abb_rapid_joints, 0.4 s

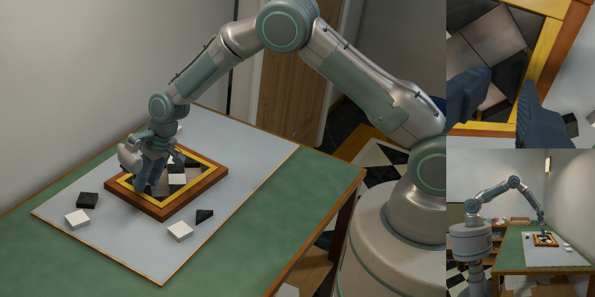R joints -9 54 88 21 25 -4, 696 149 53, 22 19 -96, 6 98 21, 32. Torso joints 231. Base. Camera -73 1024 972, 43 -71 -56, -83 -55 6
MoveAbsJ [-9.4,54.2,87.6,21.2,24.8,-4.0], vmax, fine, tool0;
g_MoveTo 31.8;
Set_torso [231.3];
Set_base [0.0,0.0,0.0];

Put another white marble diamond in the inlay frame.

MoveAbsJ [-12.8,54.2,80.5,14.9,32.8,9.2], vmax, fine, tool0;
g_MoveTo 54.0;
